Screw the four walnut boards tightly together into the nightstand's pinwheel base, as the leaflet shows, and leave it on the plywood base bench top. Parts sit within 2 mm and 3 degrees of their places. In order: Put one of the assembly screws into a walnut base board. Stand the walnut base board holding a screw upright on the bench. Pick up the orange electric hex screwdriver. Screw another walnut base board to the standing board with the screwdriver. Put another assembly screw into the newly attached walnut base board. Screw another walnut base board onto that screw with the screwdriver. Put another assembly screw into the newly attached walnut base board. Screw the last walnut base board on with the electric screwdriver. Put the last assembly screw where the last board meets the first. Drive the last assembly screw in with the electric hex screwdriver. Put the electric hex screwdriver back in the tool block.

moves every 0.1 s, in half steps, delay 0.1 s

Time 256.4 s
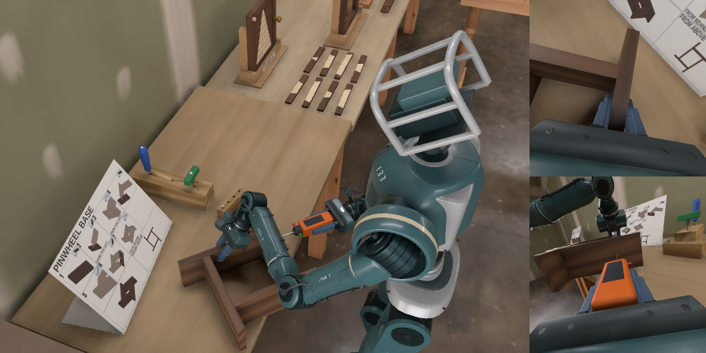C545 R533844537409499459459497591042e643810529 L461838503448582476457498590022e520800448

hold
R476498489
R476498489 L523508512
R476498489
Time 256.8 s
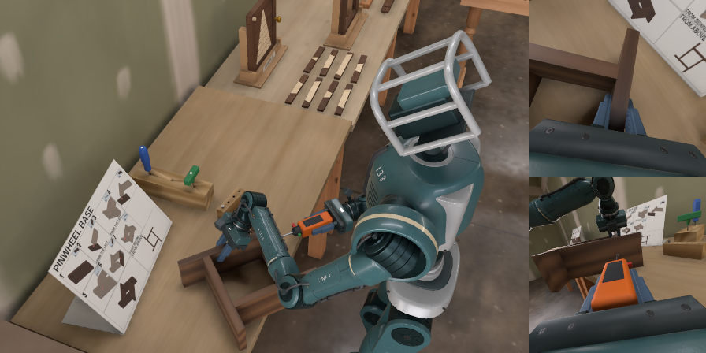C545 R532844537409499459459496591042e642811529 L461838503448582476456498590022e520800448

R475498487 L523508512508504498500
hold
R475498487
R475498487
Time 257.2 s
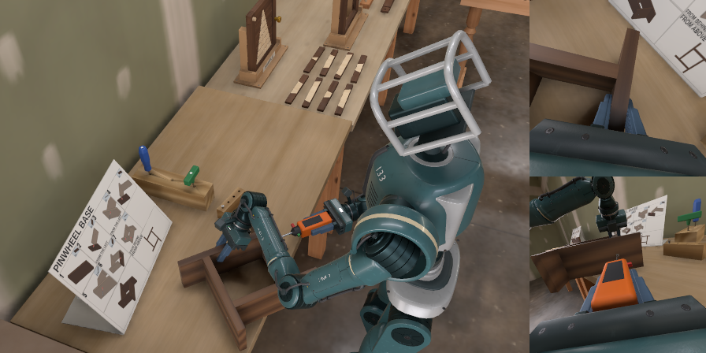C545 R532844537409499459459496591042e642811529 L461838503448582476456498590022e520800448

R473498488
hold
hold
hold
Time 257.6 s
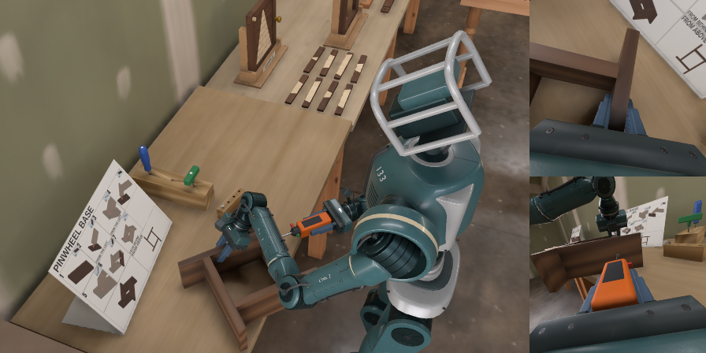C545 R531844536409499459459494591042e642811529 L461838503448582476455498589022e520800448

R482498491492502494500 L517508515506506498500
R489496493494502495500 L515508514503506497500
R492498496497502497500 L510508512499506498500
R495498497497502499500 L507508510
R497500499497500499500 L507508508497506499500
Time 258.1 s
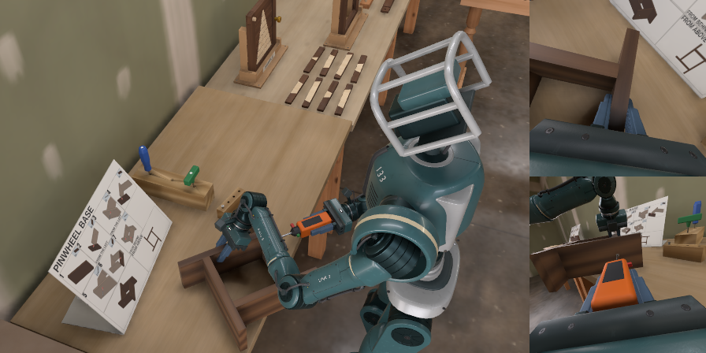C545 R532843536409500459459493591042e642810528 L461838503448582476456498590022e520800448

R498500501499500498500 L507508508
R503500501
R505500503
R510500505
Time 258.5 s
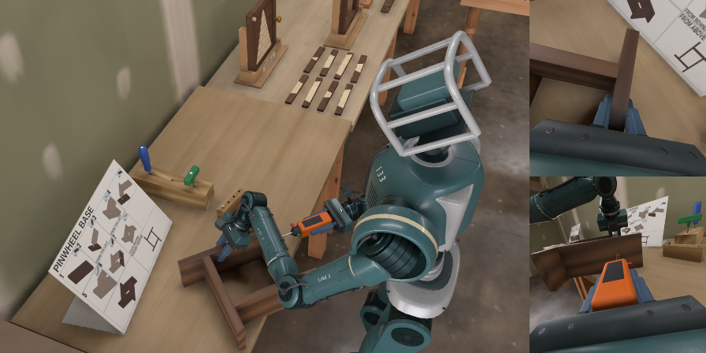C545 R532843536409500459459493591042e643810528 L462838504447582476457499590022e520800448

R518500509497500499500
R535500516 L505508503499500498500
R548498520 L505508503499502498500
R565492528498500501500 L507506508499508498500
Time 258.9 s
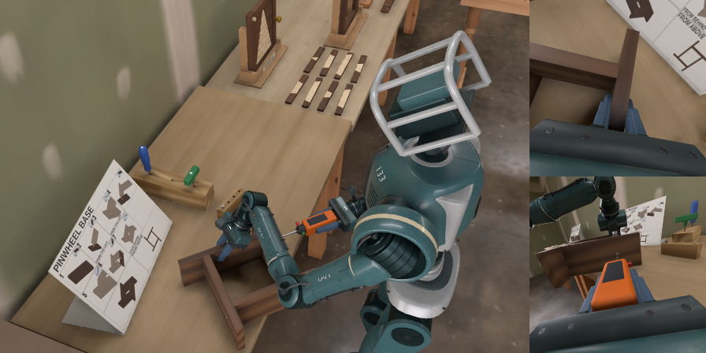C545 R539843539409501459459494591042e647808529 L462838504447582476458499591022e520800448

R576480535 L509506516499516498500
R576458535497500499500e556464499 L514504523499524498500
R573436532497500499500 L514504525499532498500
R568424529496500499500 L515502522499536498500
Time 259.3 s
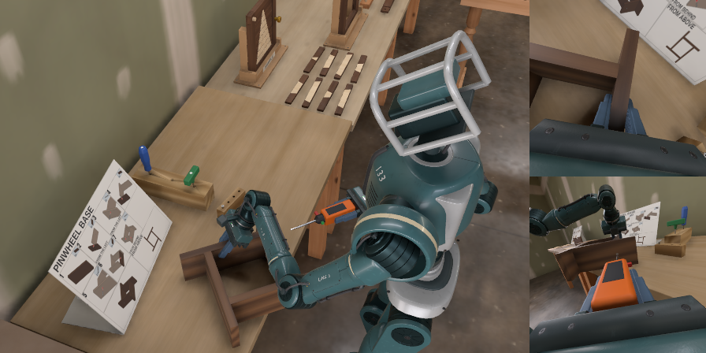C545 R553837546409501460460496591042e656803529 L463838508445582482467499594022e520800448

R565420528 L516500524499540498500
R563422526496500499500 L520498523499540498500
R558426526 L521498521500538500500
R549438522496500501500 L525498519500536500500
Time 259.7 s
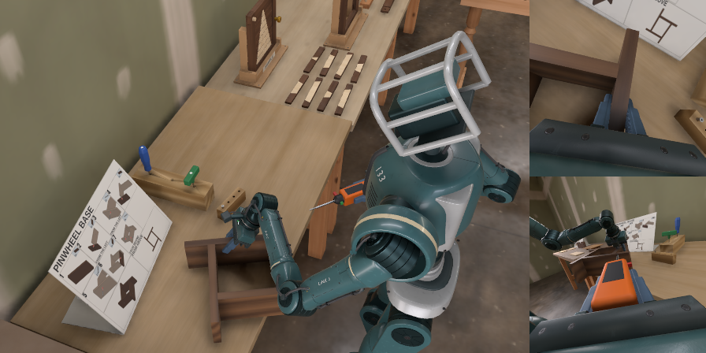C545 R568819552409501460460499591042e671789529 L468838513443582498495499600022e520801442

R538454515 L526496517500538500500
R519474509 L529496514500538500500
L529496512500536500500
L528496510500536500500e504502472
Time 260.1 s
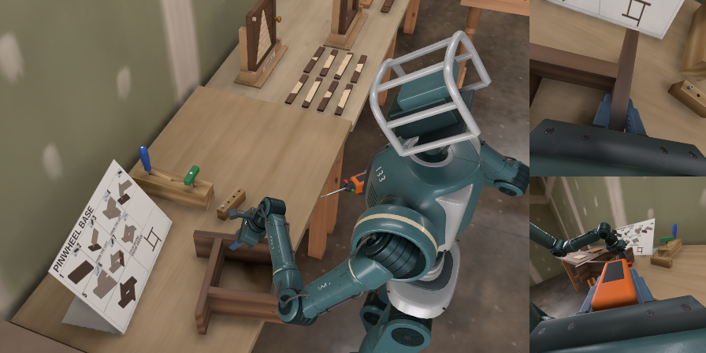C545 R573813555409501459459500591042e674784529 L473838516444582511518499598022e520801438

L530496509500536500500e502500468
L531496505500536500500
L533496504500536500500
L530496503500536500500
